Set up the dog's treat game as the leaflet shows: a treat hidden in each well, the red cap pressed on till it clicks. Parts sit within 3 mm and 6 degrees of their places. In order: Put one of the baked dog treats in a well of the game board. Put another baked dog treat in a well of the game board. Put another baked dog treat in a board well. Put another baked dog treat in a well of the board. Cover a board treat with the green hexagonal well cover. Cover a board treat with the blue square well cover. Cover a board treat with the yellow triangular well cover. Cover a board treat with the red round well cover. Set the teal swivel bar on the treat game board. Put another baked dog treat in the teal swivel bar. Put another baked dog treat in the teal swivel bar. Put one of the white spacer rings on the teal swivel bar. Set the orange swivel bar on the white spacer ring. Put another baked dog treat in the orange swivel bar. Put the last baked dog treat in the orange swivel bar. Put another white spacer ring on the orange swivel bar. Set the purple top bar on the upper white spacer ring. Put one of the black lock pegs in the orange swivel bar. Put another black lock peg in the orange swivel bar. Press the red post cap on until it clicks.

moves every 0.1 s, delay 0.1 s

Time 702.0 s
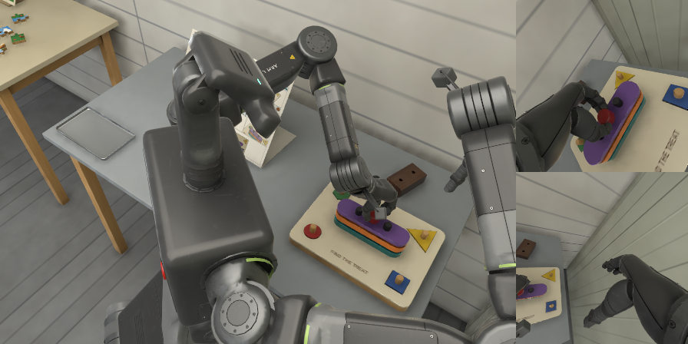C549 R599639366500600500595500530096t515488623i521606624m504606625r487607622l472604602e576622285 L579722405501600501409502458025t515474624i524434626m507434626r490458556l478458551e534642463

L498507500t503467487i498516494m499516492r500499500
L498507500t503466487i498517494m500517493l501500500
L498508501
L499510501t503467487l500500499
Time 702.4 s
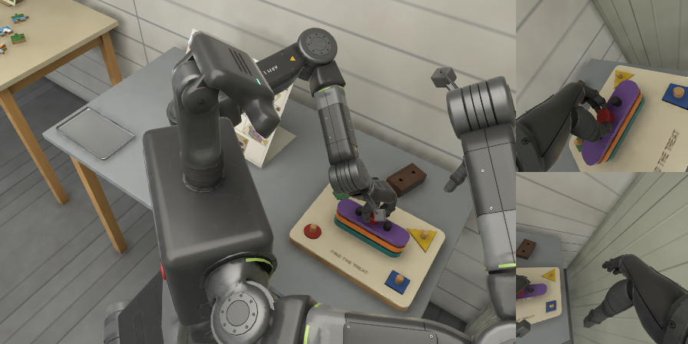C549 R599639366500600500595500530096t515488623i521606624m504606625r487607622l472604602e576622286 L579723404502600501409502458022t515473624i524436625m506435624r490457557l478458552e534643463

L499510501l500500499
hold
hold
L498502500
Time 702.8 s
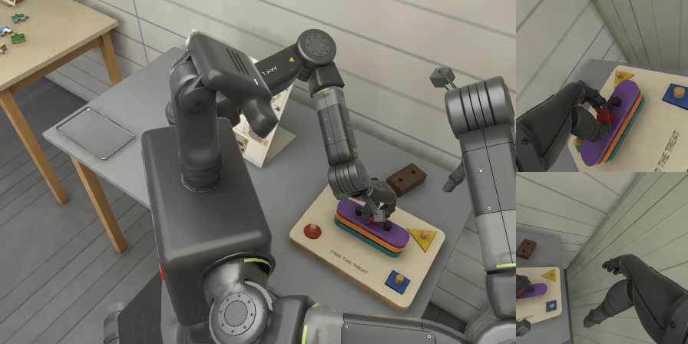C549 R599638366500600500595500530096t515488623i521606624m504606625r487607622l472604602e576622286 L579724405502600501409503458023t515473624i525436625m507436624r490457556l478458551e534644463

L498496500
L499496500
hold
hold
